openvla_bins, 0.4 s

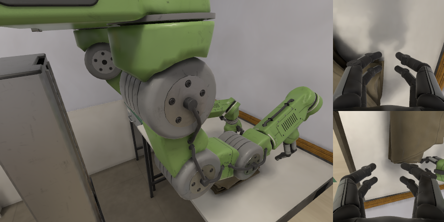R 439 158 717, 2 75 66, -51 -56 65, 55, tips 18 -35 147, 18 36 146, -18 35 147, -18 -35 147. L 394 162 1015, 30 73 62, 83 -52 21, 30, tips 18 23 146, 18 -23 146, -18 -23 147, -18 23 147. Base. Camera 684, -6 -89 -44

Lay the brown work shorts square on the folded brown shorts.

128 128 128 128 128 128 111 128 128 128 128 128 128 128 128 128 128 128 128 132 115 126 127 130 124 59 128 128 128 128 128 128 128 128 128 128 128 128 128 128 128
